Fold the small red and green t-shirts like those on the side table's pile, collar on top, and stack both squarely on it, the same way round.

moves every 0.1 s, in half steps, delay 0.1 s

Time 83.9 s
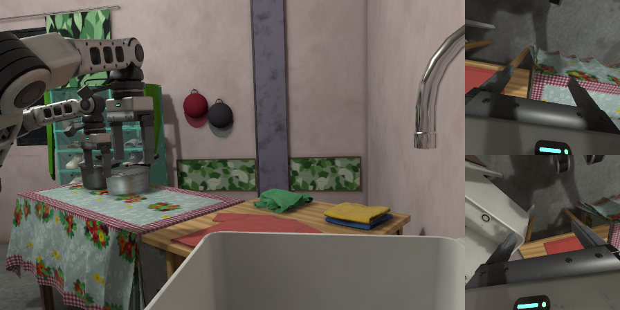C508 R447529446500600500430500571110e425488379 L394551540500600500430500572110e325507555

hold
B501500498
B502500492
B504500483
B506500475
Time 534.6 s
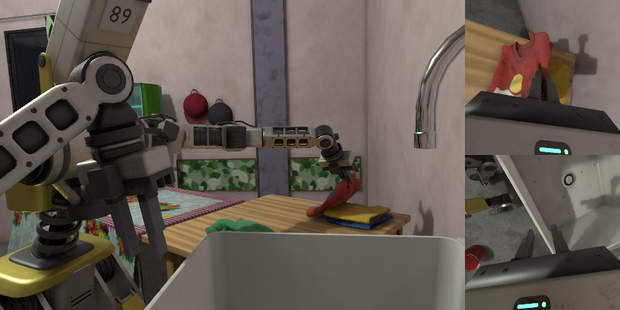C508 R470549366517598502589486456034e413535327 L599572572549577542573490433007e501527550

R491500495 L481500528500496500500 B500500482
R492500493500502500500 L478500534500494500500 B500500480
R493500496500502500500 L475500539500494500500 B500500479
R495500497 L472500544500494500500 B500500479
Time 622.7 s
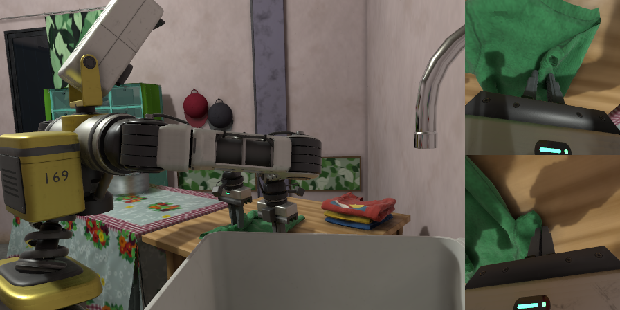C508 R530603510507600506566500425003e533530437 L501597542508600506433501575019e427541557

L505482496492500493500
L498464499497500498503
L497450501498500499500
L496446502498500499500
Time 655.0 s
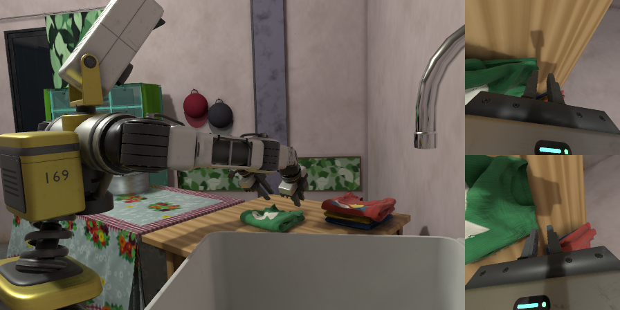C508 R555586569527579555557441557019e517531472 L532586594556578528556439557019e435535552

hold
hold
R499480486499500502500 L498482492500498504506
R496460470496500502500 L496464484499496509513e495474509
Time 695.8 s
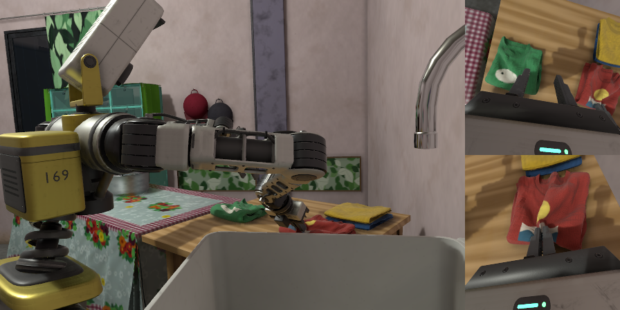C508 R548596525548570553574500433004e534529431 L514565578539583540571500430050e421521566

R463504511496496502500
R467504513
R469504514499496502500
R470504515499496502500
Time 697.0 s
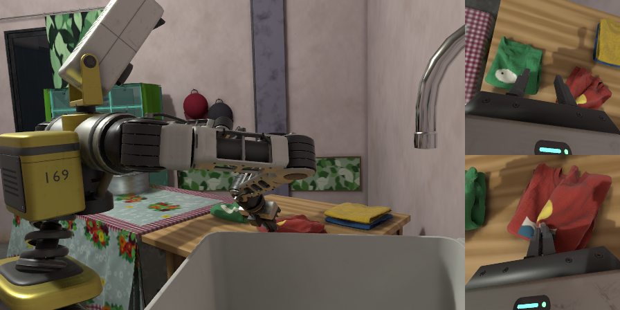C508 R527598535542573554579500439004e531530444 L514565578539583540571500430050e421521566

R473500523
R475500523500496500500
R485502514
R495500504
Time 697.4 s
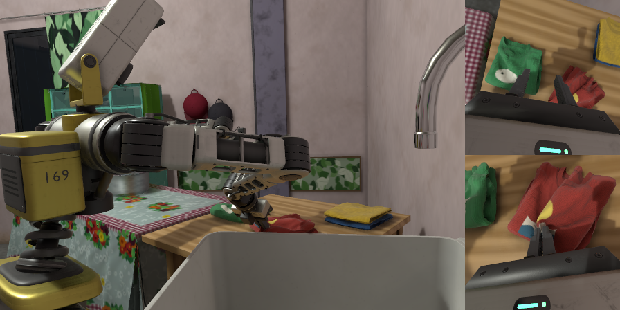C508 R522598540540574554581500441004e529532450 L514565578539583540571500430050e421521566

hold
hold
hold
R501500498499492502500
R502500497499484502500
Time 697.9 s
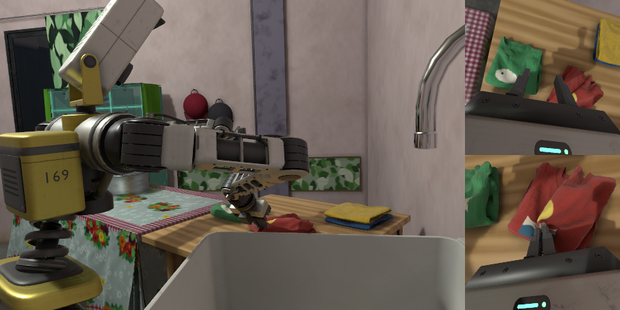C508 R521598541540574555581500441004e529532450 L514565578539583540571500430050e421521566

R502500497497482501500e508482486
R502500497498482499500
R501500498500482500500
R502500497499482502500
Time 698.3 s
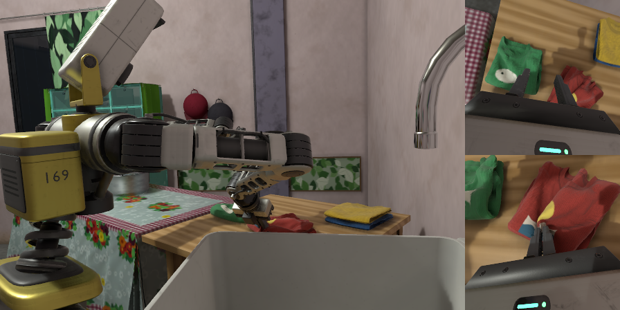C508 R521598540533574558587500451004e530529447 L514565578539583540571500430050e421521566

R502500497497482501500
R502500497497482501500
R502500497500482500500
R502500497500482500500
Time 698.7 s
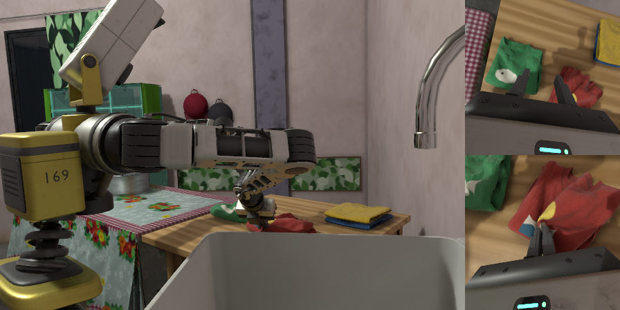C508 R522598539524575561593500463004e531527444 L514565578539583540571500430050e421521566

R502500497497480501500
R502500497497482501500
R502500497499482502500
R501500498499482502500e502482497
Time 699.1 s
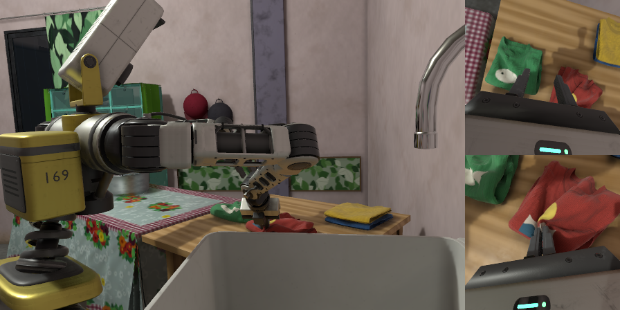C508 R522598539516576563597500476004e532524442 L514565578539583540571500430050e421521566

hold
R500500500500496500500
hold
hold
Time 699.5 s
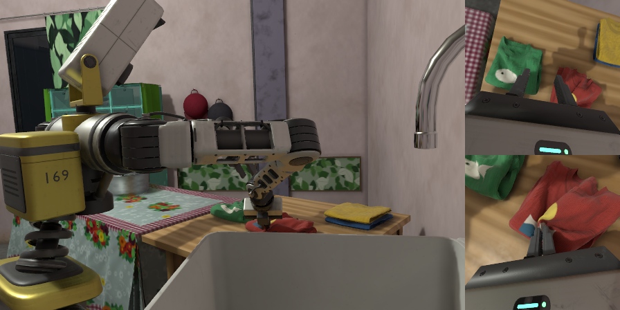C508 R522598538510576564599500484004e533522442 L514565578539583540571500430050e421521566

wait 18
R500506500500502500500
R500514500500504500500
R500516500500504500500
R498516499500504500500
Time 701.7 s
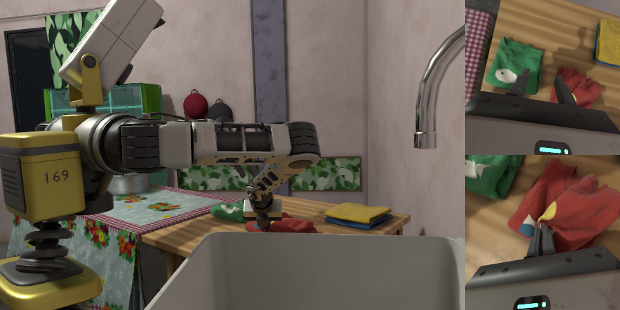C508 R523600538512576564598500482004e532524442 L514565578539583540571500430050e421521566

R498514499
hold
hold
R499508497497502501510
R499506497497504501506
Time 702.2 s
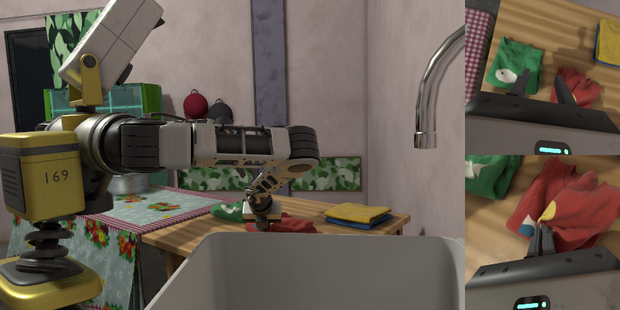C508 R522601539513575564598500480004e532526442 L514565578539583540571500430050e421521566

R500508500497506501516
R500504500500508500500
R500504500500508500519
R501504498499508502500
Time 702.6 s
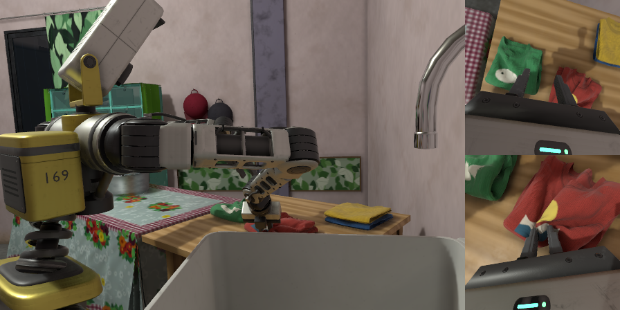C508 R522601538516576563597500476020e532527442 L514565578539583540571500430050e421521566

R501502498499508502510
R501504498500510500500
R502506501500510500510
R500506500498508499500
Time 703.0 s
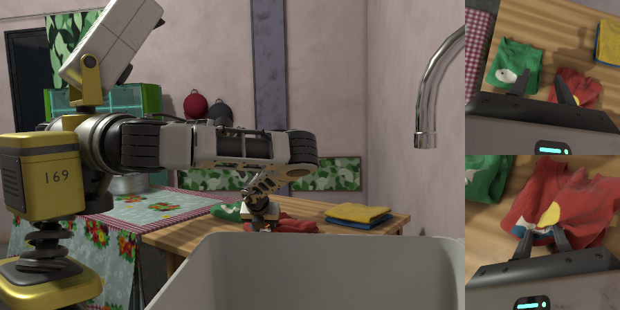C508 R523601538519576562595500470040e532528442 L514565578539583540571500430050e421521566

R501508498498508499500
hold
R501508498499502502500
hold
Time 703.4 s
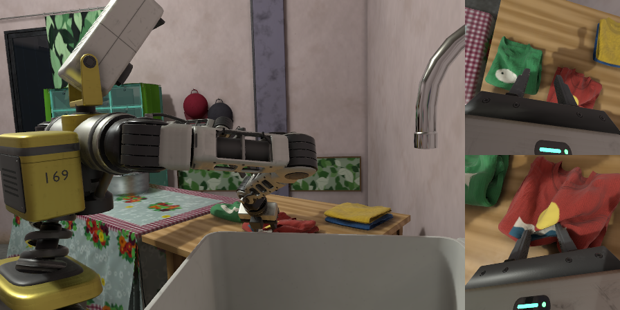C508 R523601538523575561594500465050e531530443 L514565578539583540571500430050e421521566

hold
R501482498497504501500
R502464497497506501500
R503452499499508502500
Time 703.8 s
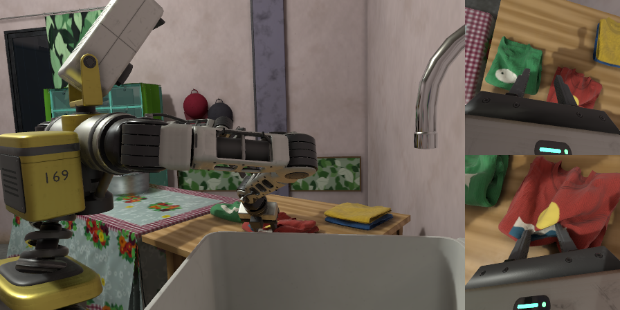C508 R523600538523576561593500464050e532529443 L514565578539583540571500430050e421521566

R505454496499508502500
R504454498498508499500
R505460496497508501500e502468501
R506464497496510502500
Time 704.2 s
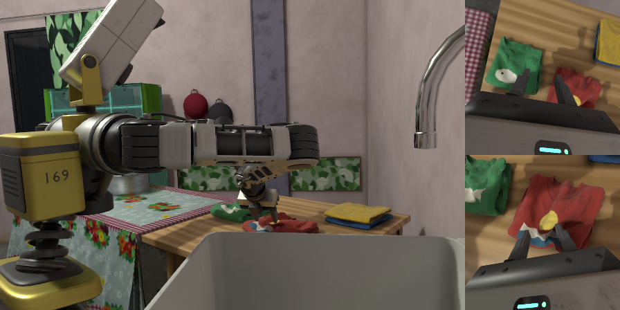C508 R523590538526577559591500459050e532524442 L514565578539583540571500430050e421521566

R512466495494514503497
R515466495493514505500
R523468492493514505500
R530468492493516505500
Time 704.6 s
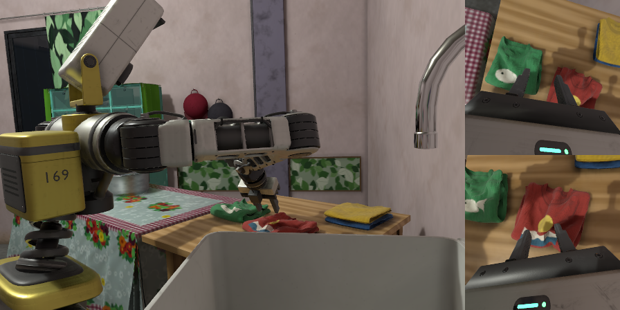C508 R526582536529580553587501451047e532518442 L514565578539583540571500430050e421521566

R533470491493516505496
R537472489493516505500
R544474488493516505500
R548476489493516505500
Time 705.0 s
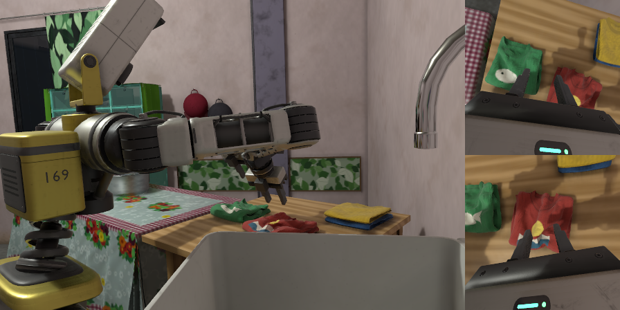C508 R533576534532584545581501441043e532514442 L514565578539583540571500430050e421521566

R549478487493514505496
R555480485493514505500
R554484487494514503500
R533490491496510502500
